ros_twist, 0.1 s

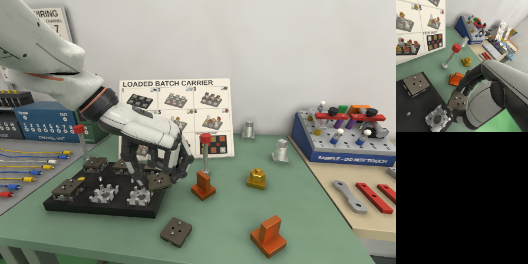R 467 27 916, 3 -2 -100, 44 -90 3, 46, tips 21 31 177, 34 97 178, 9 98 177, -14 60 79, -31 60 73. Base. Camera 127 -115 1180, 91 13 -40, 14 -99 -1

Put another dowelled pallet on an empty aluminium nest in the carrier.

twist: {linear: {x: -0.013, y: 0.253, z: -0.008}, angular: {x: -0.02, y: 0.00, z: -0.74}}
gripper: {position: 0.031}
thumb: {thumb_x: 0.000, thumb_y: 0.000, thumb_z: 0.000}
index: {index_x: 0.000, index_y: 0.000, index_z: 0.000}
middle: {middle_x: 0.000, middle_y: 0.000, middle_z: 0.000}
ring: {ring_x: 0.000, ring_y: 0.000, ring_z: 0.000}
little: {little_x: 0.000, little_y: 0.000, little_z: 0.000}
cmd_vel: {linear: {x: 0.000, y: 0.000}, angular: {z: 0.00}}
